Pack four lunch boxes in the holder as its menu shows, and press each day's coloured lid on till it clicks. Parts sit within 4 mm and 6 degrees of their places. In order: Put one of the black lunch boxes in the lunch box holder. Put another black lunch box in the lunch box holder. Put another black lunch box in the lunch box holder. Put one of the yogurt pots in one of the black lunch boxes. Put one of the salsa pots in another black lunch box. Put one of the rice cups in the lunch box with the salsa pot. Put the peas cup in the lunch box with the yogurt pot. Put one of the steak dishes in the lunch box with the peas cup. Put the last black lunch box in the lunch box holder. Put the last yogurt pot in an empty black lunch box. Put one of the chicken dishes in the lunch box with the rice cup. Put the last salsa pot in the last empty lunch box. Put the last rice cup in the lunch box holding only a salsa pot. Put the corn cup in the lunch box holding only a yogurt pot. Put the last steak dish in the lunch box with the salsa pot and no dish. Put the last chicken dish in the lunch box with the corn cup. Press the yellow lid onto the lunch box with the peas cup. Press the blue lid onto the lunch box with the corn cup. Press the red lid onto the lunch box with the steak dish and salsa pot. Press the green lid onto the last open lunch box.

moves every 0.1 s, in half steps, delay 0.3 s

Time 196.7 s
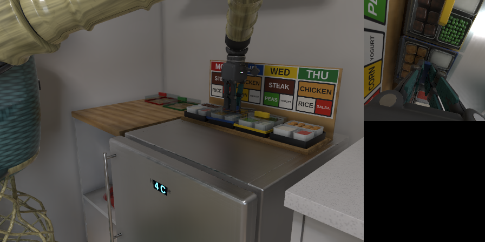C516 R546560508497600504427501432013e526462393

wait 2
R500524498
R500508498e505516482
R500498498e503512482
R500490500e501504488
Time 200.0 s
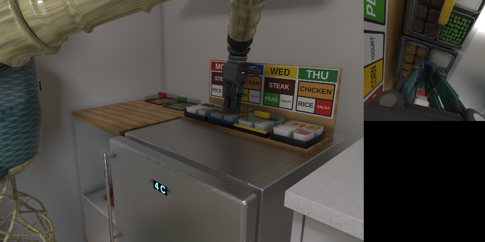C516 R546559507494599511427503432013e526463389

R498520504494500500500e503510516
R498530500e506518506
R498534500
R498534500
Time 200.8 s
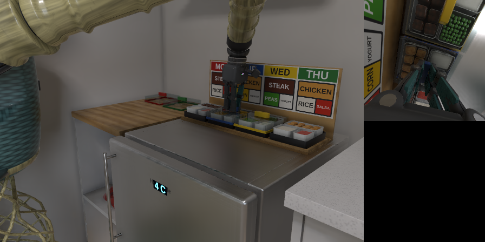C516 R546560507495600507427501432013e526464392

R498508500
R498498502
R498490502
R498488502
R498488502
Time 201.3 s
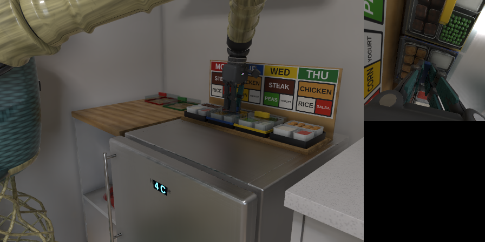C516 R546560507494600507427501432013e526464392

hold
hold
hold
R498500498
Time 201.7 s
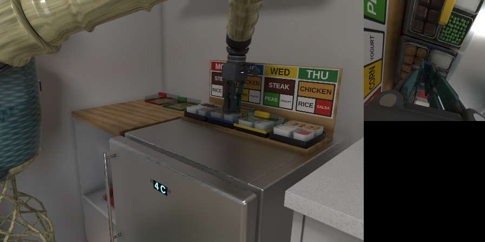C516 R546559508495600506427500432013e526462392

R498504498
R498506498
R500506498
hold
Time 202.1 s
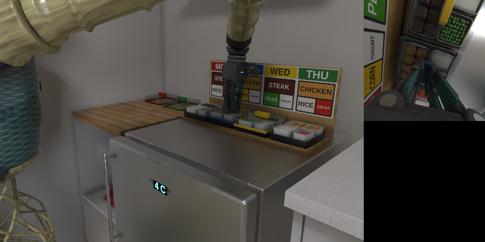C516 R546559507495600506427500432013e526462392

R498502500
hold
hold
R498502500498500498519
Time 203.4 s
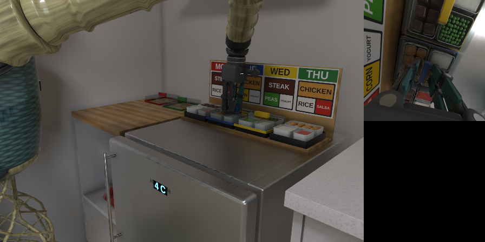C516 R546560507496600506427501432032e526462392

R446470569e489478561
R435494581e490490576
R427506584e487494581
R421508584e485496581
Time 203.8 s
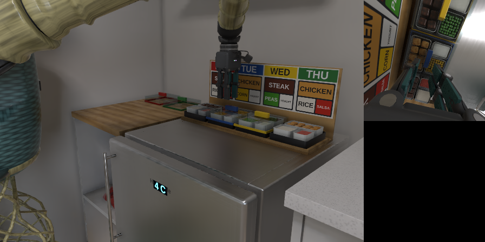C516 R541549514500600500427500432032e523456399

R419506580e484498577
R420506578e480496579
R420506578e476496581
R419506580e474498581
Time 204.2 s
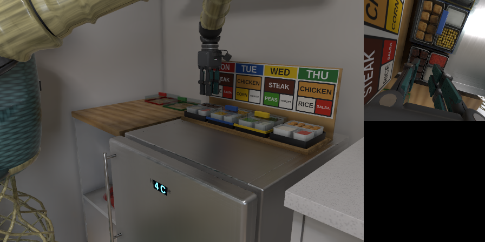C516 R527550530500600500427500432032e521454416

R422506578e472502581
R421508580e469506582
R425508582e465510584
R429506586e461512586
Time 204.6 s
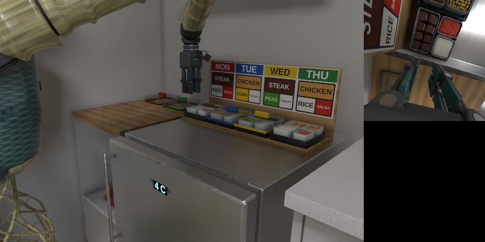C516 R508552549500600500427500432032e516453433

R435506589e459516586
R437508593e455522590
R443510597e451528589
R452510602e447534589
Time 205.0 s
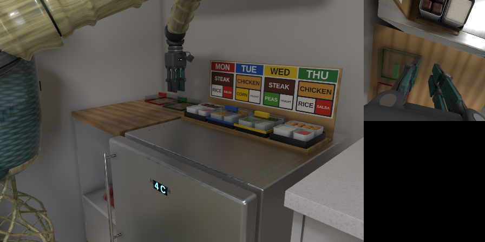C516 R493553567500600500427500432032e508455452

R460510602e443538589
R466512604e437544589
R474512601e435548585
R483510593e438550575
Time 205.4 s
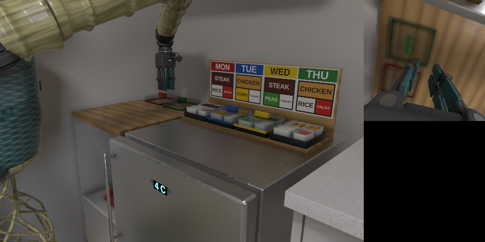C516 R481555588500600499427499432032e498461472

R490508578e445546561
R495508558
R500506538
R503504524
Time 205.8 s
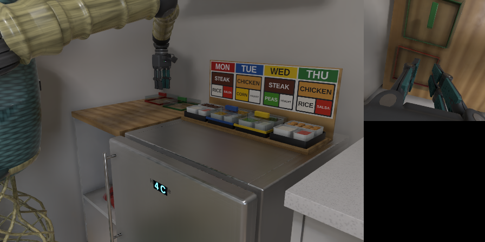C516 R476558609499600499427499432032e484471490

R501502512
R500502504
R502498502
hold
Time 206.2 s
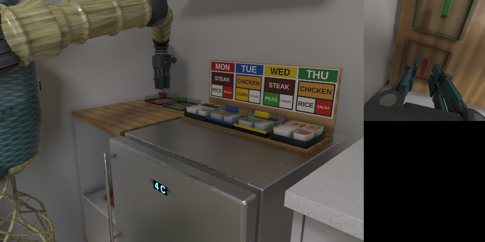C516 R476559617500600500427500432032e476478498

hold
hold
R502508498
R502518498
R500530498
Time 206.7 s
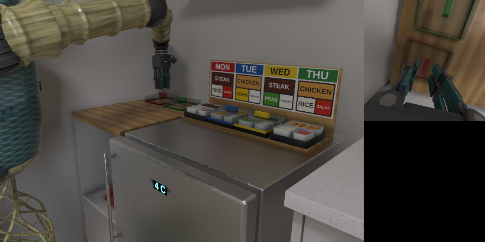C516 R476559618500600500427500432032e476478499

R500534500
R500530500
R500520500
R500510500
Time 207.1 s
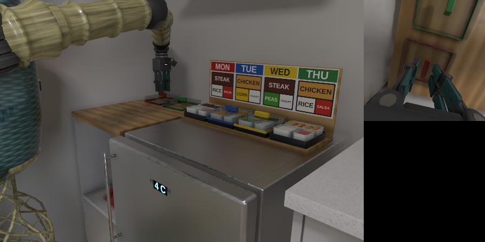C516 R476564617500600500427500432032e476480499

hold
hold
hold
R500500500500502500468
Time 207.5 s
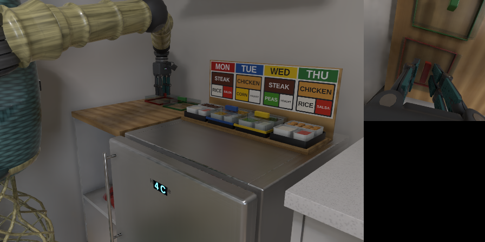C516 R476567617500600500427500432032e476482500

hold
R498500500500500500500
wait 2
R500498500
hold
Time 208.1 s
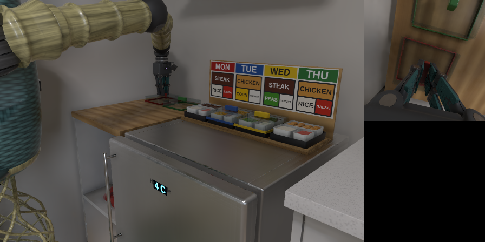C516 R476568617500600500426500432013e476482500

hold
R500486498e504496496
R500472498e504490496
R502454498e502480494
R502442494
R507436474
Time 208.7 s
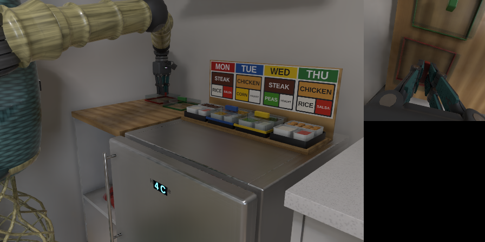C516 R476566617500600500427500432013e476482500

R513438449
R520452421e562436429
R525470403e573444416
R526488395e571450410
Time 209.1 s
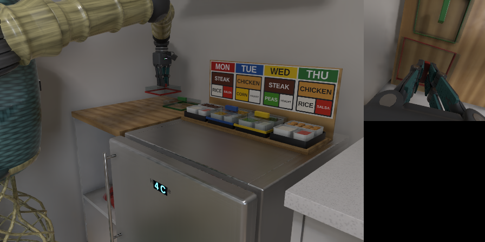C516 R477554614501600500427501432013e478475496

R526494393e565456409
R524498393e559462411
R526498393e555466411
R530500393e551468409
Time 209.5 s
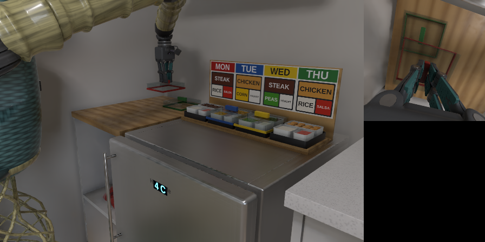C516 R482548593501600501427501432013e492461479

R532500396e547474406
R536498396e541476408
R542498398e539482408
R549500403e537488408
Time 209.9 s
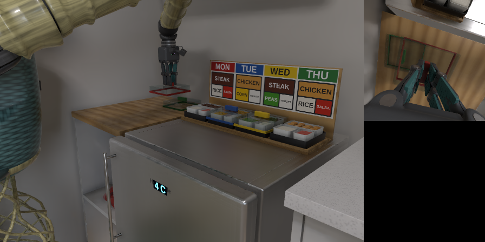C516 R487548574501600501426501432013e503453459

R557502409e535496412
R569504414e533502414
R576504424e528506421
R580502438e524510433
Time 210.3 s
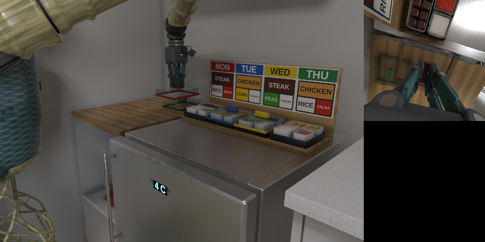C516 R497547550500600501427501432013e512449439

R577502452e519512449
R566506470
R553508481
R534510492
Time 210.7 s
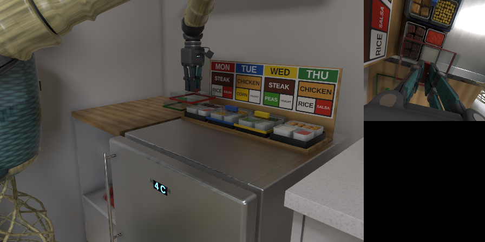C516 R511548536500600501427500432013e518450422

R518510495
R508508498
R502504500
hold
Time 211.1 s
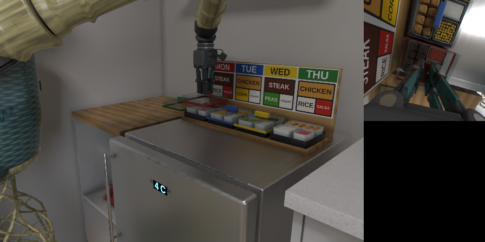C516 R523549531500600500427500432013e520453416

hold
hold
R500500500
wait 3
R502504498
R502512496
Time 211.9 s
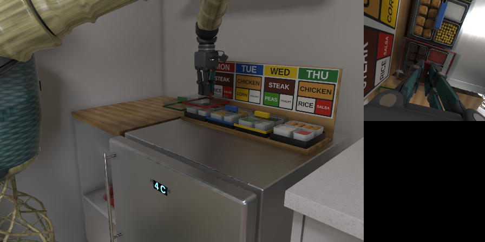C516 R524551530500600500427500432013e520453416

R502526498
R500536500e508522504
R498526498502500500500
R496510496504500500500
R496504494506500500500
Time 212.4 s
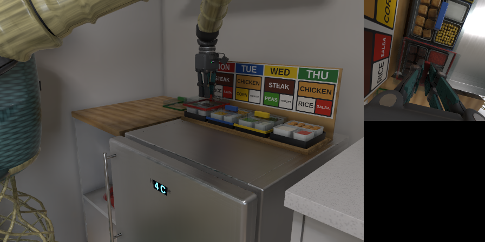C516 R525554530500600500427500432013e521454417

R496504496508498500500
R500504500
R502502504502500500500
R500500506
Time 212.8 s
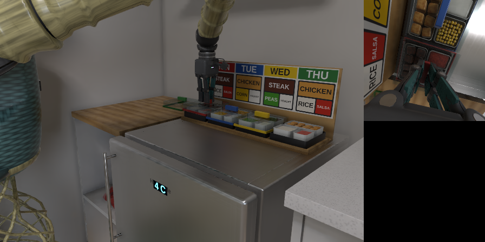C516 R524558529500600503426502432013e522457415

R500500508
R500500504498500500500
R500502502498500500500
R500508502494500500500
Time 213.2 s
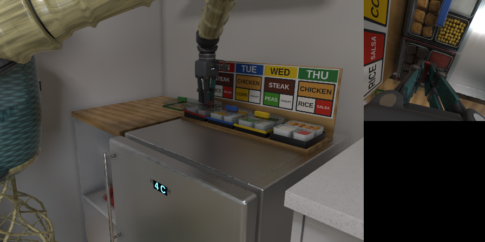C516 R524558530500600505427503432013e523458414

R500514504492500498500
R498522504
R500530500
R500534498
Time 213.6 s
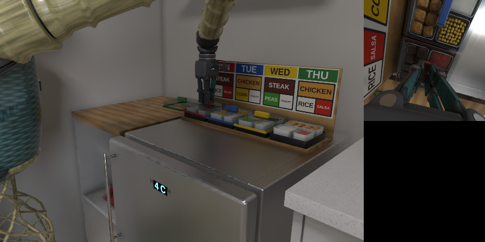C516 R524559530499600503427502432013e522458416

R500536498
R500534500
hold
hold
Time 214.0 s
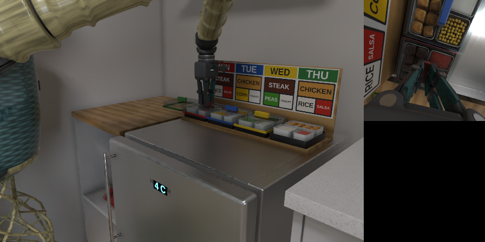C516 R524560530501600501427501432013e522457419

R500520500e506516500
R500508500e504508496
R500498500
R500490500
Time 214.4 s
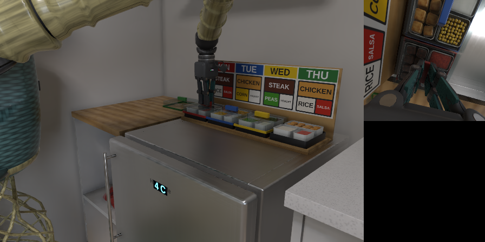C516 R524560530501600501427501432013e522457419

R500486500
hold
hold
hold
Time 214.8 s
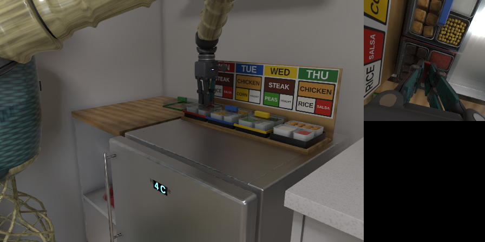C516 R524559530500600500427500432013e522458418

R498500500
R498504498
R498506500
R500506500
hold
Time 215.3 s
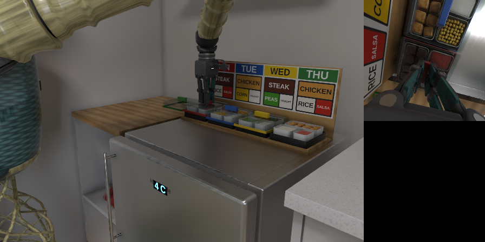C516 R524559530500600500427500432013e522457418

hold
R500502500500500500519
hold
hold
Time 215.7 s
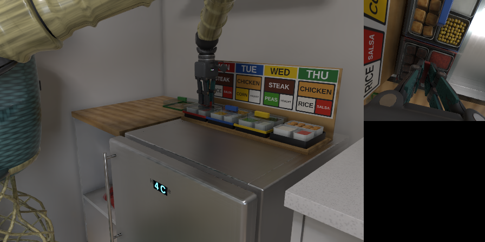C516 R524560530500600501427501432013e522457418

hold
hold
hold
R498478500
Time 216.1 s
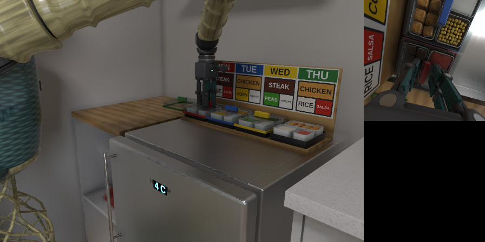C516 R524560530500600501427501432032e522458418

R496458504
R481444523e489480513
R462448544498498500500e484484535
R437468559e479484553
R412492561500498500500
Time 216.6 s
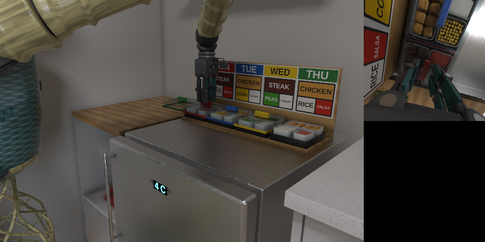C516 R524556530500600501427501432032e521455417

R401508557500496500500
R405514557e476498567
R418516574500498502500e474512581
R439518589500498502500e469520590
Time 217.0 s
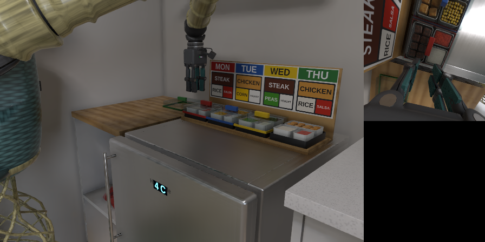C516 R514549540500600500427500431032e517452428

R470518601500496500500e469530592
R496520606e471544591
R518520603
R527520592
